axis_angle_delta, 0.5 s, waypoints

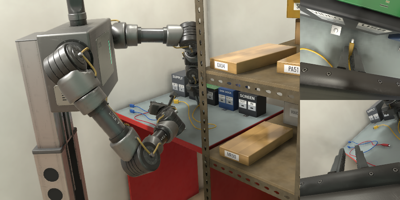R 290 225 148, -26 96 -6, 91 22 -36, 25. L 483 556 18, 16 26 -95, 71 -70 -7, 9. Base. Camera 449 -1301 698, -12 94 -32, 99 10 -9

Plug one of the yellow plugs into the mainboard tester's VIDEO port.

right position: 0.2 0.0 0.0
left position: -0.1 -0.4 3.2; rotation: 0.31 0.00 -0.95 7.8; gripper: 0.0
base: 0.0 0.0 0.0
